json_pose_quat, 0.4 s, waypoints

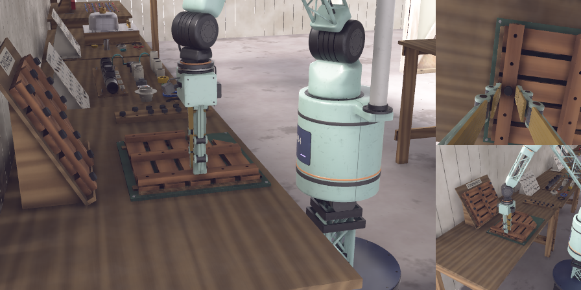R 579 390 68, 0 0 -100, -1 -100 0, 35. Base. Camera 857 1799 613, -22 -92 -33, -97 23 -1
{"arm": {"position": [0.579, 0.390, 0.068], "rotation": [0.001, -1.000, 0.003, -0.002], "gripper": 0.035}, "base": [0.000, 0.000, 0.000]}

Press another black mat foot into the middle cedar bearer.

{"arm": {"position": [0.579, 0.382, 0.084], "rotation": [0.000, -1.000, 0.003, -0.002]}}
